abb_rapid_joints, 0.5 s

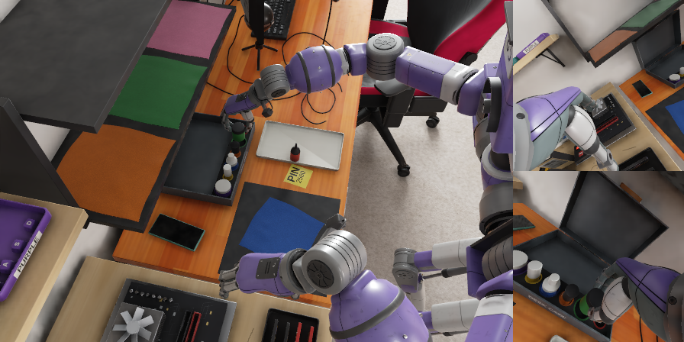R joints 109 38 -88 64 -117 49 -145, 706 -251 97, 0 0 -100, 100 0 0, 33, tips 15 23 124, 24 71 125, 6 71 125, -10 42 56. L joints 134 73 -75 111 81 -86 37, 509 315 362, 0 0 -100, -100 0 0, 96, tips 15 12 123, 21 -106 124, 4 -106 125, -13 -107 122. Torso joints 368. Base. Camera 447 596 1128, 14 -56 -82, -97 -22 -1
T_ROB_R: MoveAbsJ [108.6,38.4,-87.8,64.0,-116.8,48.7,-144.8], vmax, fine, tool0;
T_ROB_R: g_MoveTo 32.8;
T_ROB_R: Set_thumb [15.0,22.9,124.3];
T_ROB_R: Set_index [23.8,70.7,125.3];
T_ROB_R: Set_middle [6.0,70.7,125.0];
T_ROB_R: Set_ring [-9.8,42.4,55.6];
T_ROB_L: MoveAbsJ [134.3,72.5,-74.9,110.6,80.9,-85.5,37.5], vmax, fine, tool0;
T_ROB_L: g_MoveTo 96.0;
T_ROB_L: Set_thumb [15.0,12.0,123.1];
T_ROB_L: Set_index [21.1,-105.7,124.2];
T_ROB_L: Set_middle [4.0,-106.2,125.3];
T_ROB_L: Set_ring [-12.5,-106.9,121.5];
Set_torso [368.0];
Set_base [0.0,0.0,0.0];

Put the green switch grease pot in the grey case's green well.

T_ROB_R: MoveAbsJ [107.6,38.0,-88.0,63.2,-117.3,47.6,-144.6], vmax, fine, tool0;
T_ROB_R: g_MoveTo 18.0;
T_ROB_R: Set_thumb [16.0,36.4,121.4];
T_ROB_R: Set_index [22.8,63.2,123.9];
T_ROB_R: Set_middle [6.0,64.3,123.1];
T_ROB_R: Set_ring [-9.8,42.4,55.5];
Set_base [0.0,-0.1,0.0];
